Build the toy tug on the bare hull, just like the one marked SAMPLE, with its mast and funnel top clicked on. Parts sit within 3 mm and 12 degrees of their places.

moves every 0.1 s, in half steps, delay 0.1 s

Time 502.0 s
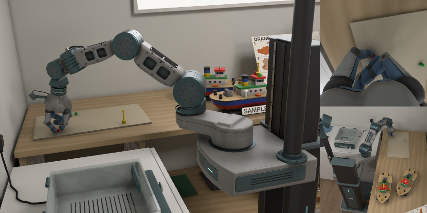C519 R389631587481597516563500578012t500487657i477500597m500518658r514500631e468546562

Rt500499501m500498500
Rt500497502m500498500
Rt500497501m500498500
R501500498500494500500m500498500
R502500496500486500500t500499500m500498500
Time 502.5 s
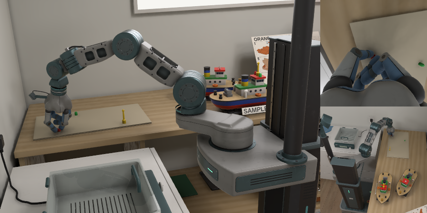C519 R389631587480597515562500579010t500487657i477500597m500516658r514500631e468546562

R503500495500478500500m500498500
R504500493500470500500m500497500
R507500492500466500500m500497499
R508500490500464500500m500497498
R506500489498464499500m500498499
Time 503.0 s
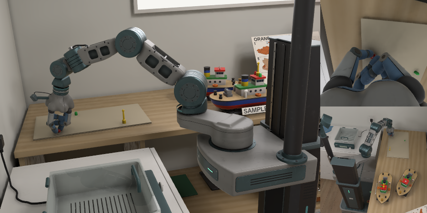C519 R390631585477597510538499592008t500486657i477500597m500513658r514500631e472544564

R505500491498464499500m500500499
R507500492500464500500
R508500490500462500500t500500501m500501500
R506500489500462500500
R505500491498464499500t500501500
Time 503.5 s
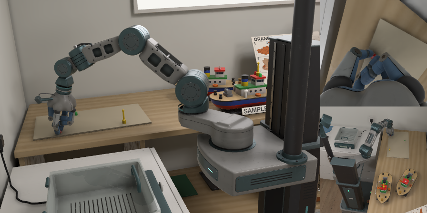C519 R391630582475597502504499600009t500486658i477500597m500514657r514500631e474543567

R505500491498466499500
R506500494499468502500t500500499
R506500494499472502500m500499500
R503500495500478500500m500498500
R502500497500486500500
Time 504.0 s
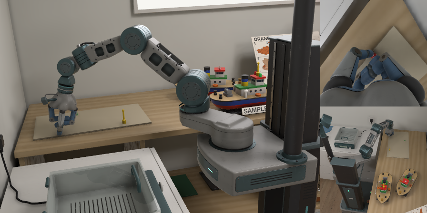C519 R393630580475597495478500598009t500486657i477500597m500514657r514500631e475543569

Rm500499500
R502500501498498499500m500501500
hold
hold
Rt500501500
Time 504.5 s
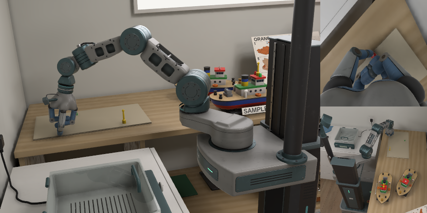C519 R393631580476597493474500596009t500486657i477500597m500514658r514500631e475544570

hold
hold
R499500497
R500500496
Rt500499500
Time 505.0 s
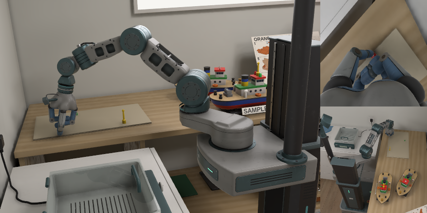C519 R393631580476597493474500597009t500487657i477500597m500514658r514500631e475544570

Rm500499500
Rm500498499
hold
Rt500501500m500499500
Rt500501500
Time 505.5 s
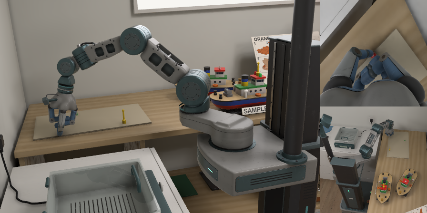C519 R393631579476597493474500596009t500486658i477500597m500513657r514500631e475543570

Rt500497500m500502500
Rt500497500
Rm500502500
Rt500497500m500502500
Rt500497500m500502500
Rt500497500m500502500
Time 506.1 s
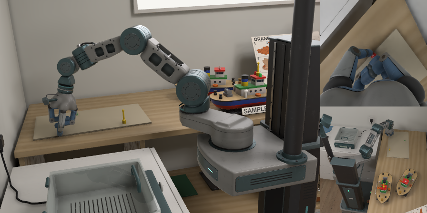C519 R393631579476597493474500596015t500482658i477500597m500516657r514500631e475544570

Rm500502500
Rm500502500
Rm500502500
Rm500502500
Rm500502500
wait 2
R501500498504500502500
R501502498509500505500e510496494
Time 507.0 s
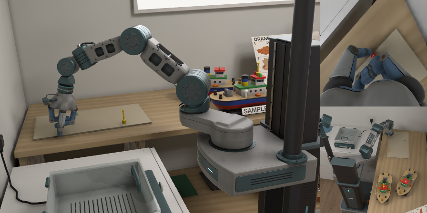C519 R393631579476597493474500597021t500480658i477500597m500520657r514500631e475543570

R499502497512500507500
R500502500513500509500
R499504497513500509500
R501502498513500509500
R501502498514500508500
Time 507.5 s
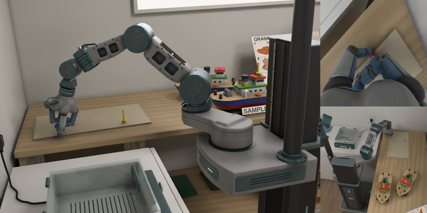C519 R393631579469595504474488596021t500480658i477500597m500520657r514500631e479540566

R501502498514500508500
R499502497512500507500
R500502500509500505500
R500500500505498503500
hold
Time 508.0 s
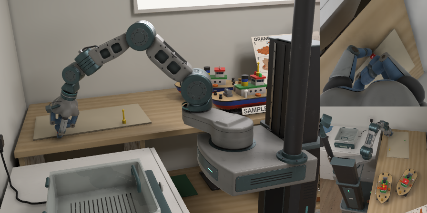C519 R392632579463592513475477594021t500480657i477500597m500520657r514500631e480539563

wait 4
R498502499
hold
Rt500499501
Rt500498501
hold
Rt500502501m500498500
Rt500503501
Rm500498500
R500502500t500503500m500498500
